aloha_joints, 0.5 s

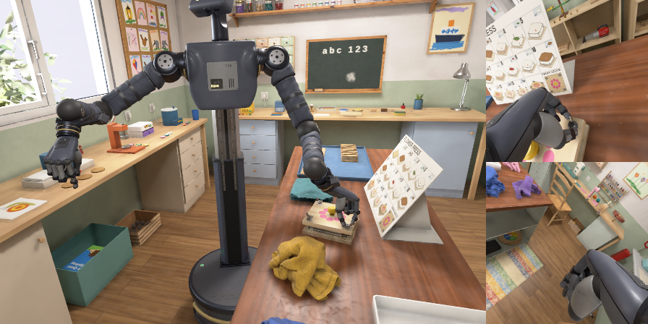R joints 27 57 -17 91 53 -67 11, 577 -445 295, 0 -1 -100, 100 0 0, 0, tips 21 44 80, 17 48 125, 6 43 74, -10 40 66, -22 39 60. L joints 22 22 -23 71 -11 -91 116, 535 392 76, 18 3 -98, 15 -99 -1, 8, tips 16 -30 125, 15 -63 126, 7 -43 74, -10 -40 66, -21 -39 60. Torso joints 884. Base. Camera 1413 5 629, -94 4 -34, 6 100 -5
[0.376, 0.377, -0.394, 1.244, -0.190, -1.594, 2.026, 0.08, 0.016, -0.030, 0.125, 0.015, -0.063, 0.126, 0.007, -0.043, 0.074, -0.010, -0.040, 0.066, -0.021, -0.039, 0.060, 0.470, 0.988, -0.298, 1.590, 0.924, -1.163, 0.193, 0.00, 0.021, 0.044, 0.080, 0.017, 0.048, 0.125, 0.006, 0.043, 0.074, -0.010, 0.040, 0.066, -0.022, 0.039, 0.060, 0.884, 0.000, 0.000, 0.000]

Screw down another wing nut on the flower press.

[0.258, 0.732, -0.573, 1.465, 0.171, -1.008, 1.234, 0.07, 0.014, -0.032, 0.125, 0.015, -0.062, 0.125, 0.006, -0.043, 0.074, -0.010, -0.040, 0.066, -0.022, -0.039, 0.060, 0.471, 0.987, -0.299, 1.588, 0.923, -1.162, 0.192, 0.00, 0.021, 0.044, 0.080, 0.017, 0.048, 0.125, 0.006, 0.044, 0.074, -0.010, 0.040, 0.067, -0.022, 0.039, 0.060, 0.884, 0.000, 0.000, 0.000]
